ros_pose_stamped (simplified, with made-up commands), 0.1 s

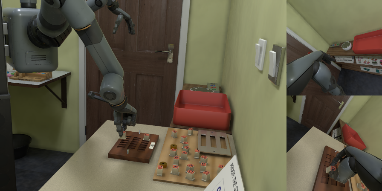R 283 -403 74, 0 0 -100, 89 46 0, 3, tips 17 33 123, 25 60 125, 6 45 64, -14 43 56. L 588 147 413, 0 0 -100, -100 0 0, 96, tips 17 13 122, 29 -106 123, 6 -107 125, -18 -107 121. Camera -250 -1318 506, 54 80 -26, 83 -55 5
right_pose: {position: {x: 0.2835, y: -0.4027, z: 0.0742}, orientation: {x: 0.521, y: 0.854, z: 0.000, w: 0.003}}
right_gripper: {position: 0.0026}
right_thumb: {thumb_x: 0.0166, thumb_y: 0.0331, thumb_z: 0.1233}
right_index: {index_x: 0.0247, index_y: 0.0598, index_z: 0.1245}
right_middle: {middle_x: 0.0056, middle_y: 0.0446, middle_z: 0.0636}
right_ring: {ring_x: -0.0135, ring_y: 0.0426, ring_z: 0.0563}
left_pose: {position: {x: 0.5880, y: 0.1473, z: 0.4131}, orientation: {x: 0.707, y: -0.707, z: -0.001, w: 0.001}}
left_gripper: {position: 0.0960}
left_thumb: {thumb_x: 0.0169, thumb_y: 0.0127, thumb_z: 0.1220}
left_index: {index_x: 0.0291, index_y: -0.1060, index_z: 0.1235}
left_middle: {middle_x: 0.0056, middle_y: -0.1069, middle_z: 0.1246}
left_ring: {ring_x: -0.0180, ring_y: -0.1070, ring_z: 0.1210}

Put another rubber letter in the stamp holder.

right_pose: {position: {x: 0.2830, y: -0.4042, z: 0.0741}, orientation: {x: 0.523, y: 0.853, z: -0.002, w: 0.001}}
right_gripper: {position: 0.0006}
right_thumb: {thumb_x: 0.0204, thumb_y: 0.0476, thumb_z: 0.1190}
right_index: {index_x: 0.0237, index_y: 0.0450, index_z: 0.1186}
right_middle: {middle_x: 0.0056, middle_y: 0.0446, middle_z: 0.0635}
right_ring: {ring_x: -0.0134, ring_y: 0.0427, ring_z: 0.0562}
left_pose: {position: {x: 0.5880, y: 0.1478, z: 0.4136}, orientation: {x: 0.707, y: -0.707, z: 0.000, w: 0.001}}
